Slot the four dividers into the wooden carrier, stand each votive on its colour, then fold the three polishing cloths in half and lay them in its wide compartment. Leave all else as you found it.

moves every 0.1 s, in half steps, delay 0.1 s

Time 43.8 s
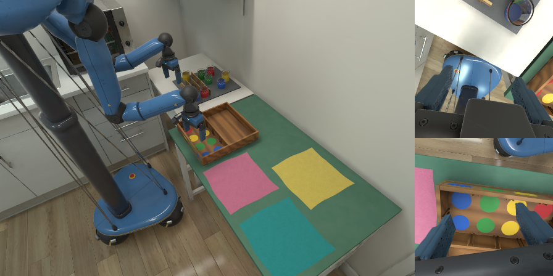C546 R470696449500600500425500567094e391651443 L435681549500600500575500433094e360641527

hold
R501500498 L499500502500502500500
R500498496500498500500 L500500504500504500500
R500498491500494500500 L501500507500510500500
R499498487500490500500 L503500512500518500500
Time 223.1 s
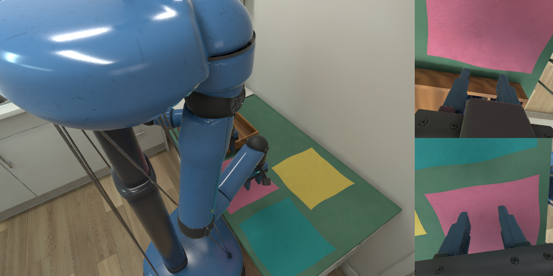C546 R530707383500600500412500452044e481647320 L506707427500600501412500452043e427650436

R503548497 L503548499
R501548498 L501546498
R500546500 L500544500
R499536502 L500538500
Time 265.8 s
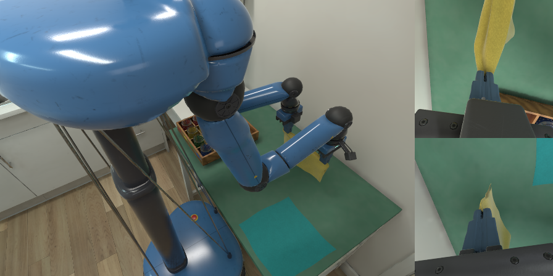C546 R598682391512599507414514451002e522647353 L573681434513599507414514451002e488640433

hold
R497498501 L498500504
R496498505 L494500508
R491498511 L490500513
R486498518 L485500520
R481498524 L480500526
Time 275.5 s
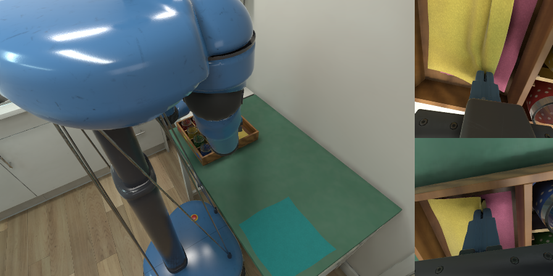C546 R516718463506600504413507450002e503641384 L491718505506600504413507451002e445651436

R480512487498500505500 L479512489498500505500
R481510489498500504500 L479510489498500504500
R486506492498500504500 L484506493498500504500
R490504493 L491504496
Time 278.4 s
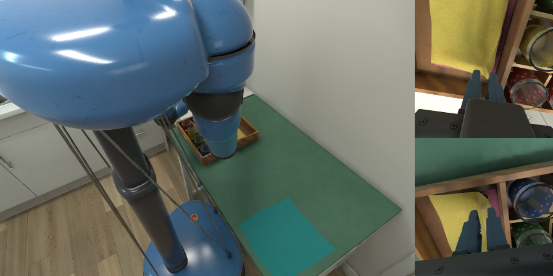C546 R511710460501600501413502450014e502642381 L487710503501600501413502451013e444651434

R504460502499500502500 L502460501499500502500
R504460502 L502460501
R502462501 L504462500
R502470501 L504470500
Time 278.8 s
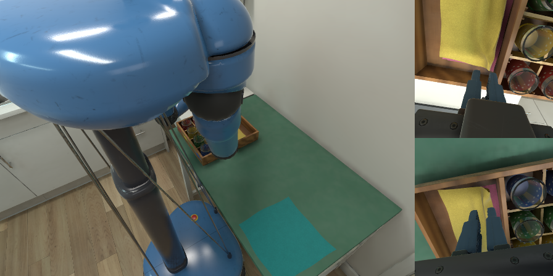C546 R512701461501600500413501450014e502642381 L488701503501600501413501450013e444651436

R502482501 L502480501
R500492500
R500496500
L500498500
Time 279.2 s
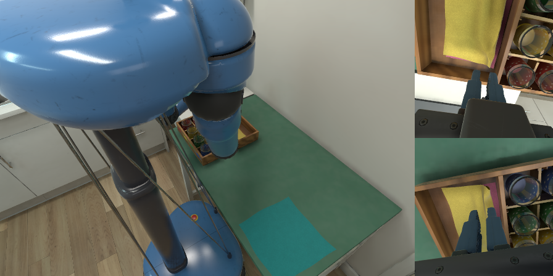C546 R512698461501600500413501450014e502642381 L488698503501600501413501451013e445651436

L500498500
hold
hold
R502508501500500500486 L502508501500500500487
R503518503 L504518502
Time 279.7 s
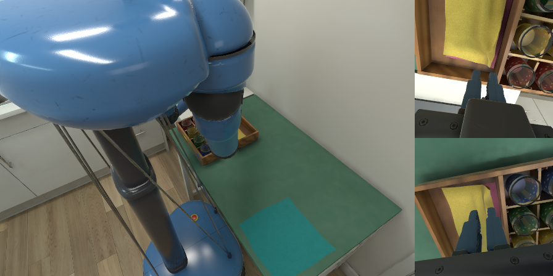C546 R512697461501600500413501450014e502642381 L488697504501600501413501451013e445651437

R505530504 L505530502
R505538502 L507538503
R507542503 L507542503
R507542503 L507542503
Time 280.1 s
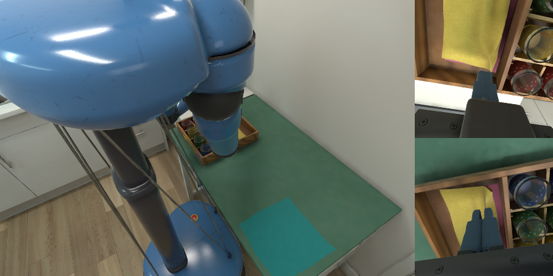C546 R513704462501600500413500450000e503641382 L489704504501600500413501451000e445651437

R507542505 L507542503
R507542505 L507542505
R507542505 L507542505
R505540502 L505538502
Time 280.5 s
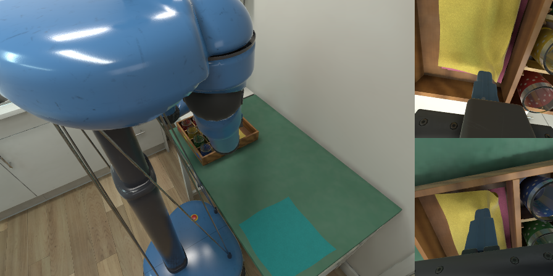C546 R515713463501600500413500450000e503640385 L491713505500600500413501451000e446651438

R502530501 L502530501
R496518498 L496520498
R491512496 L492512494
R488508493 L488508493
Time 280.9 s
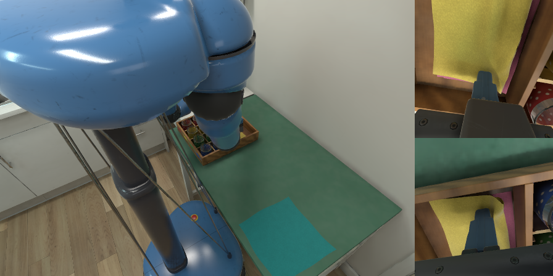C546 R515720463501600500413501450000e504639387 L491720505501600501413501451000e447651439

R488504493 L490504493
R490502493 L490502493
R492502494 L490502493
R491502496 L491502496
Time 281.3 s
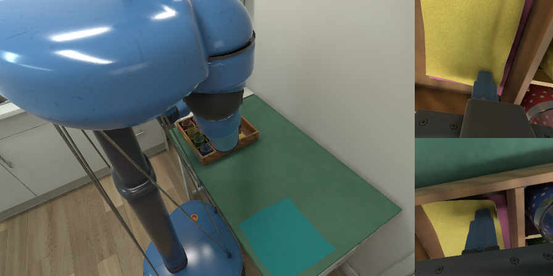C546 R513722461501600500413501450000e503640385 L489722504501600501413501451000e445651437

R489502495 L491502496
R490502493 L492500494
R492502494 L492500494
R492500494 L492500494
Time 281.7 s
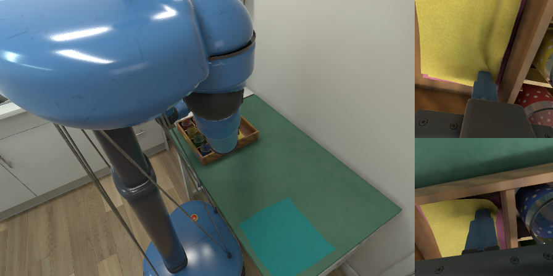C546 R511722460501600500413501450000e502640384 L487722503501600501413501451000e444651435

hold
L498500499
hold
hold
hold
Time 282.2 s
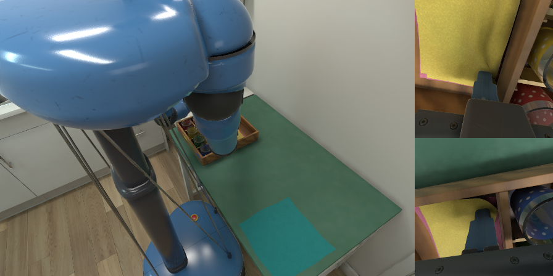C546 R510722460501600500413501450000e502641383 L486722502501600501413501451000e444651435

R500494500 L498494499
R500486500 L498486499
R500482500 L500482500
R500480500 L502480501
R500480500 L500478500
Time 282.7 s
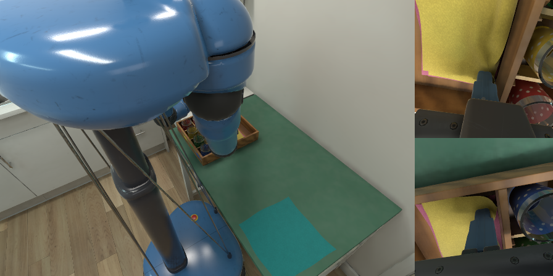C546 R510720460501600500413501450000e502641382 L486720502501600501413501451000e444651434

R500478500 L500478500
R500476500 L502478501
R502474501 L502474501
R504468502 L504466502
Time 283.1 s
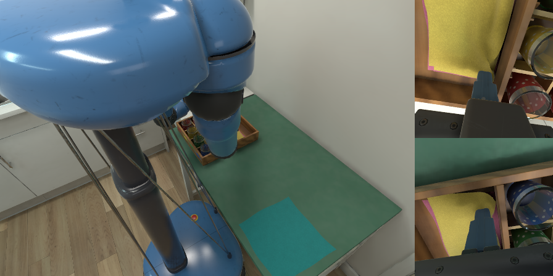C546 R510716460501600500413501450000e501642381 L486716502501600501413501451000e443651434

R505462502 L505460502
R505458502 L505458502
R505458504 L504460502
R505460504 L504460502
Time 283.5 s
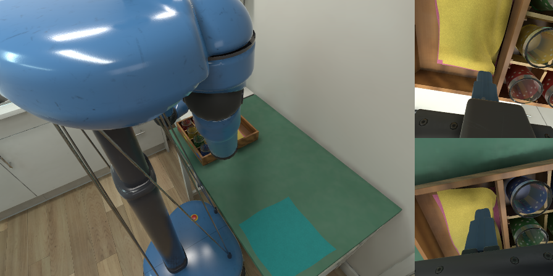C546 R511707460501600500413501450000e502642381 L487707503501600501413501451000e444651435

R504460502 L505460502
R504468502 L505468502
R502480501 L502480501
R502490501 L500490500
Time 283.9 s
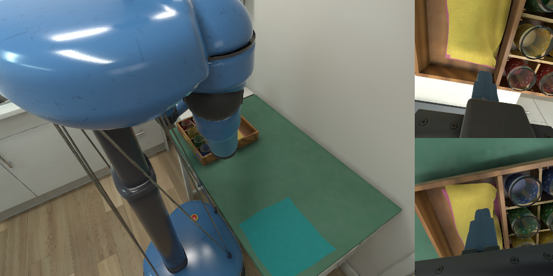C546 R512699461501600500413501450000e502642381 L488699503501600501413501451000e445651436

hold
hold
hold
B500499496
B498498484
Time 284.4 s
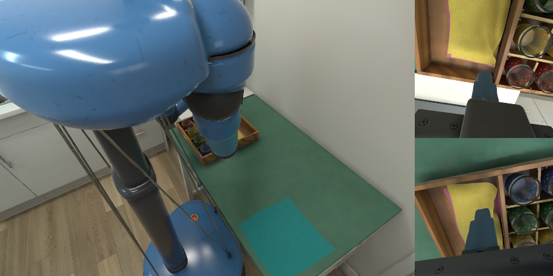C546 R512697461501600500413501450000e502642381 L488697503501600501413501451000e445651436

B495496468
B492495453
B491494443
B490493436
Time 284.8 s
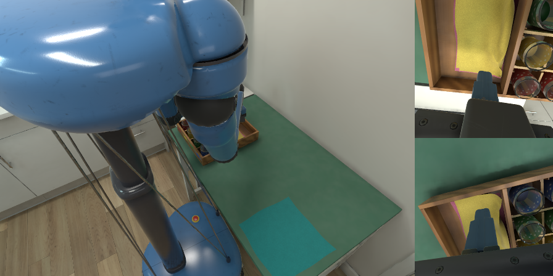C546 R519698453501600500409501458000e501642375 L498698498501600500409501459000e449651435

B490493435
B490493438
B492494446
B494496459
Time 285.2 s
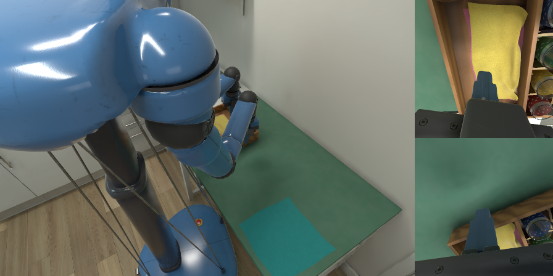C546 R529697434501600500403501477000e497642361 L518697481501600501403501477000e458651430

B496498475
hold
hold
R502500495500500500540 L501502494500500500540 B500500500
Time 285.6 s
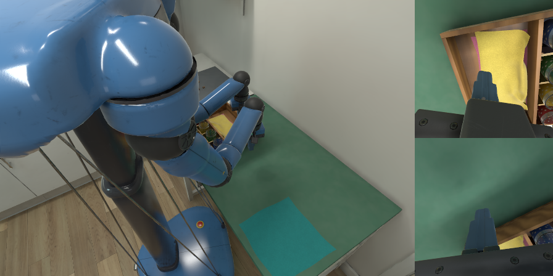C546 R533697425501600500401501485000e495642355 L526697473501600501401501485000e461651427

R506500481500498500540 L504500480500498500540
R512502462500496500540 L506500461500496500540
R517502446500494500540 L507502444500494500540
R522504431500492500533 L510504428500492500539
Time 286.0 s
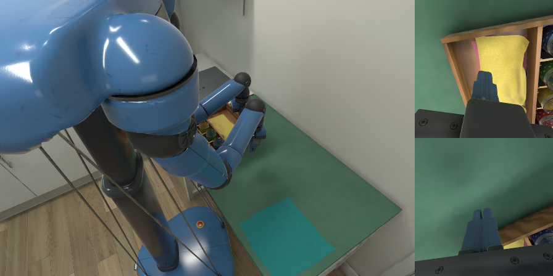C546 R534698421501600500401501484011e494643352 L527698469501600501401501484005e460651426

R526504422500492500500 L512504418500492500500
R527504418500492500500 L512504413498492499500
R528504416498492499500 L512504413498492499500
R529506414498492499500 L513504412498492499500
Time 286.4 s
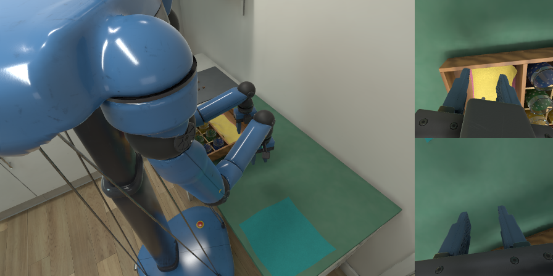C546 R539698407500600501402501478044e492647341 L529699454500600501402501479044e455651424

R526506415500490500500 L515504412498490499500
R526504415500490500500 L515504412500490500500
R528504416498492499500 L513506412500492500500
R528504416498492499500 L513504412498492499500
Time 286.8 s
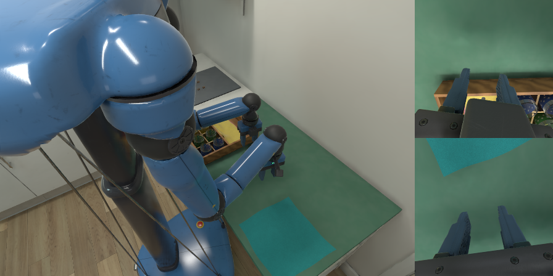C546 R546699386500600501404501471044e488650331 L532700433501600501404501471044e453651425

R528504416498492499500 L515504412497490501500
R528504416498492499500 L515504411497490501500
R530504417498490499500 L515504411498492499500
R528504416500490500500 L515504412498492499500
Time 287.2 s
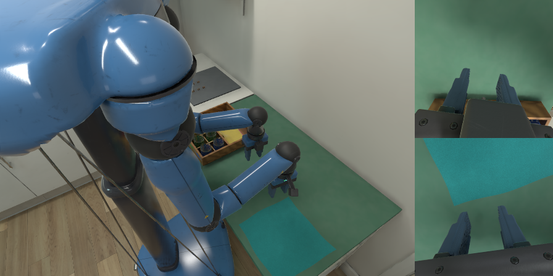C546 R553700367501600500406501465044e485651325 L535701413500600501407501465044e457651426

R528504416500492500500 L515504412498492499500
R528504416498492499500 L515504412498490499500
R528504416498492499500 L515504412497490501500
R528506416498492499500 L515506411497492501500
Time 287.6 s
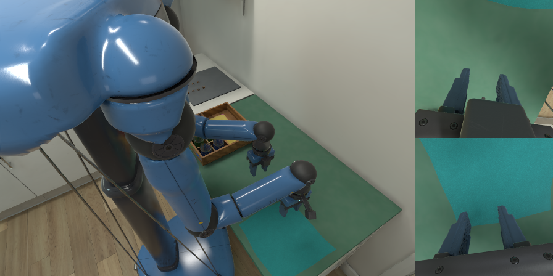C546 R559701349500600501409501458044e484651322 L538702394501600501409501458044e464651424

R527510418498492499500 L515510412500492500500
R525520419498494499500 L516518415500494500500
R523528423498496499500 L516526420498496499500
R517530436 L514530434
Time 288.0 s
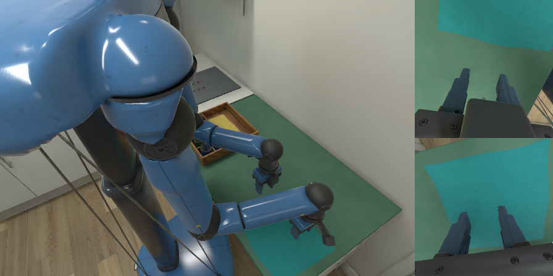C546 R565704330501600501412501453044e486651320 L542705375501600501412501453044e474650416

R514528449 L511530450
R508522466 L508522466
R504514480 L504514480
hold
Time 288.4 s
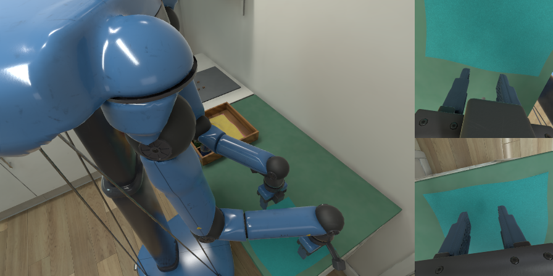C546 R568710319500600500412501452044e488651319 L544711363501600501412501452044e480648410

hold
L500500500
R500500500 L500500500
R500502500 L500500500
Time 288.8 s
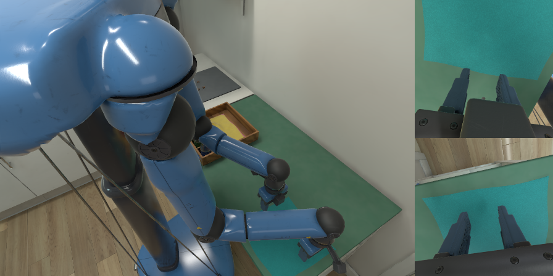C546 R569711318501600500412501452044e488651319 L544712362501600500412501452044e480648410

R501508498 L500506500
R501518498 L501516498
R502532496 L503530497
R502542496 L504542495
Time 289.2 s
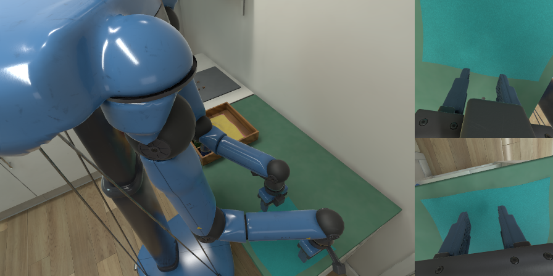C546 R569713317501600500412501452044e488651319 L545713361501600500412501453044e481647409

R502546496 L504546495
R502542496 L503542497
R501530498 L500530500
R500520500 L500518500
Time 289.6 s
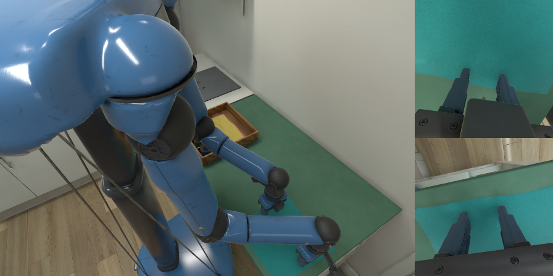C546 R569723317501600500412500452044e490650319 L546723361501600500412501453044e483646408

R500512500 L500512500
R500510500 L500510500
R500510500 L500508500
R500508500 L500508500
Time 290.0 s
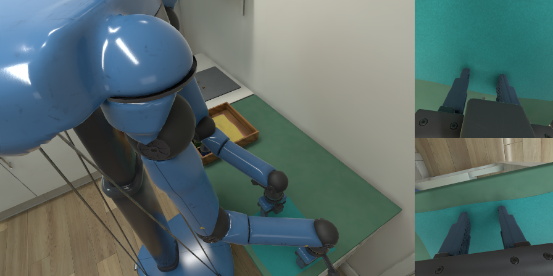C546 R569726317501600500412501452044e491650319 L545726361501600500412501453044e484646407

R500506500
hold
hold
R500506500502500501493 L500506500500500500493
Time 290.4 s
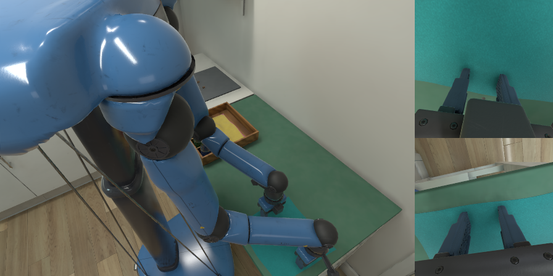C546 R569727317501600500412500452044e491650319 L545727361501600500412501453044e484646407

hold
hold
hold
hold
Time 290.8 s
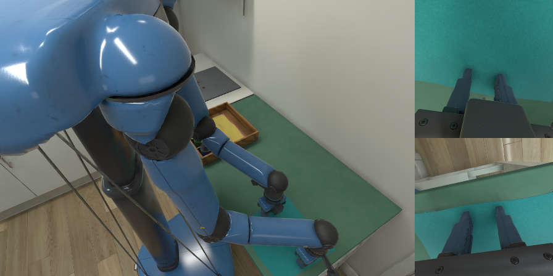C546 R569727316500600500412500452037e491650318 L545727360501600500412501453037e484646407

hold
R502506501500500500497 L502506501500500500496
hold
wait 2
R500506500500500500493 L499506502500500500495
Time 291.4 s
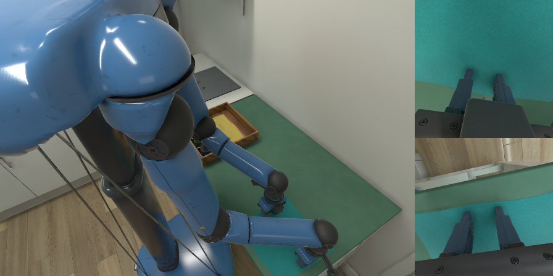C546 R569727317500600500412500452035e491650319 L545727360501600500412501453034e484646407

hold
hold
hold
R502506501500500500496 L499506502500500500495
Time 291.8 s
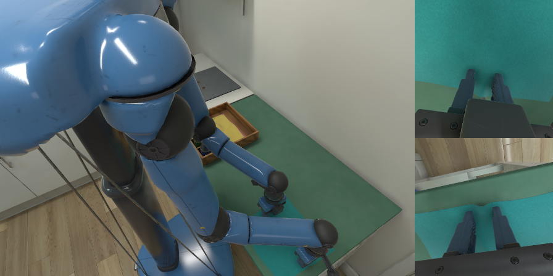C546 R569727316500600499412500452028e491650319 L545727360501600500412501453029e484646407

hold
hold
hold
R500506500502500501494 L501506503500500500495
hold
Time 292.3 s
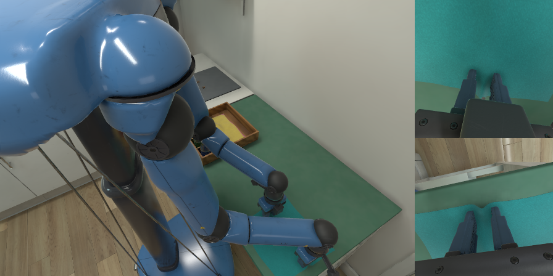C546 R569727317500600499412500452025e491650319 L545727360501600500412501453025e484646407

hold
hold
R502506501500500500496 L499506502502500501495
hold
L499506502500500500500
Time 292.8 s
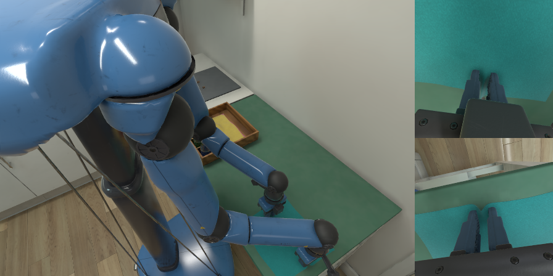C546 R569727317500600500412500452017e491650319 L546727360501600500412501453016e484646407

hold
R500506500501500498494 L499506502500500500494
hold
hold
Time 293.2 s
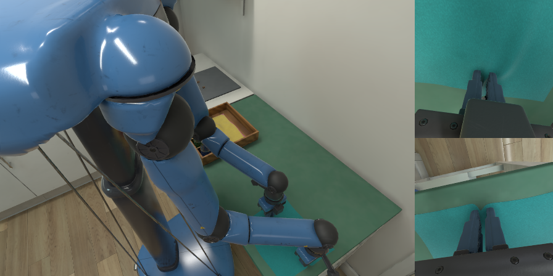C546 R569727317501600500412501452011e491650319 L546727360501600500412501452011e484646407

hold
R502506501500500500497 L499506502502500501497
L499506502502500501497
R502506501500500500503
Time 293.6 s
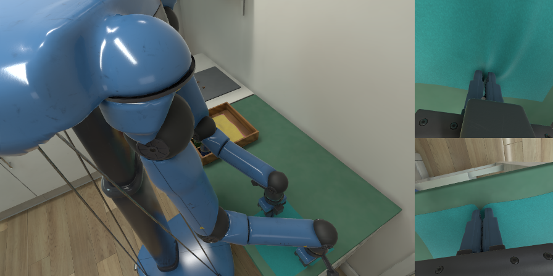C546 R569727316501600500412501452006e491650319 L546727360501600500412501452008e484646407

hold
hold
hold
R502500501 L502500501500500500500
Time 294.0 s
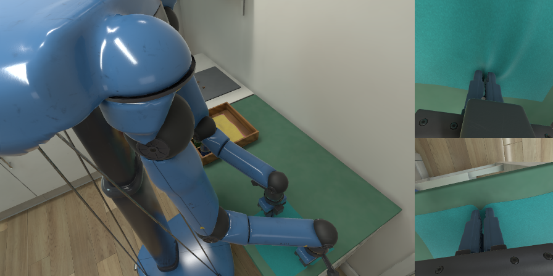C546 R569727317501600500412500452008e491650319 L546727360501600500412501452007e484646406

hold
R503502499500500500497
hold
hold
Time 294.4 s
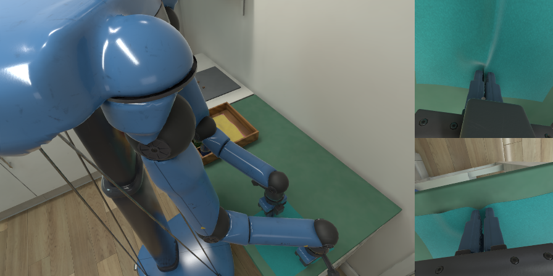C546 R569727317500600500412500452009e491650319 L546727360501600500412501452007e484646407

R500504500 L500504500
R500506500500500500507 L500506500
L500506500500500500495
hold
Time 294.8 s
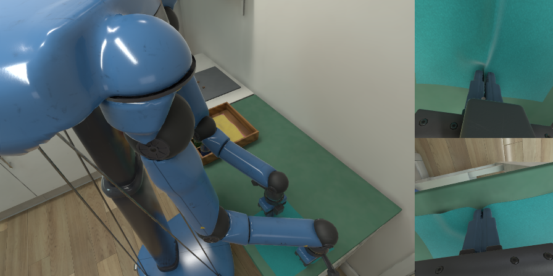C546 R569727317501600500412500452002e491650319 L546727360501600500412501452006e484646406

R498506499500500500495
R498506499
hold
hold
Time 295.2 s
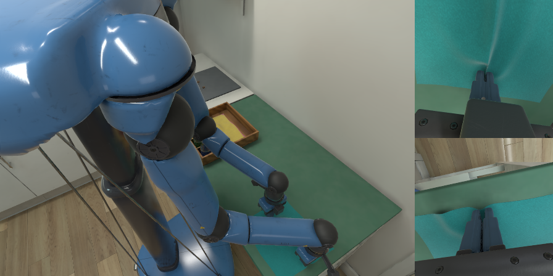C546 R570727317501600500412501452007e491650319 L546727360501600500412501452002e484646406

hold
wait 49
R500498500501500503500
R500492500501500503540
R502486501500500500540
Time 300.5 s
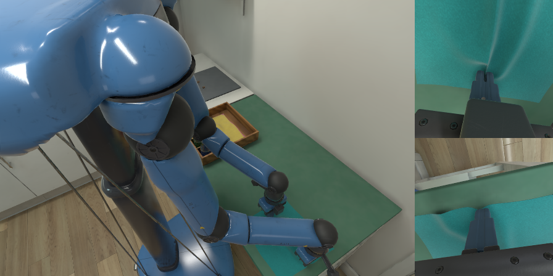C546 R569727317500600500412500452000e491650319 L546727360501600500412501452002e484646406

R500484500500500500540
R500486500500500500540
R500490500500500500540
R500496500499500502540
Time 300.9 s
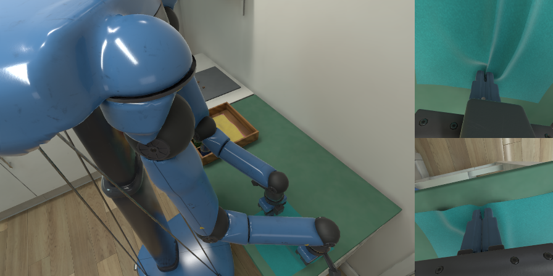C546 R569724317500600500412500452012e491650319 L546727360501600500412501452002e484646406

R500498500499500502529
hold
hold
hold
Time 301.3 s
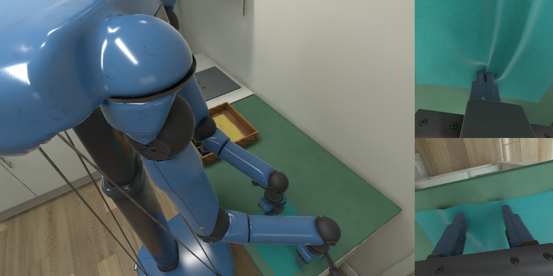C546 R569723317500600499412499452056e491650319 L546727360501600500412501452002e484646406

R502506501503500499492
R504510502
R504510502
R501510503
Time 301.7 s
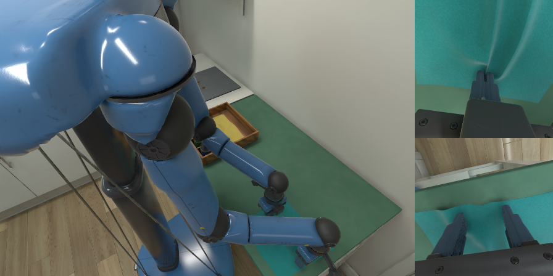C546 R569724317500600501412500452056e491650318 L546727360501600500412501452002e484646406

R502510501
R502510501
R502510501
R500508500
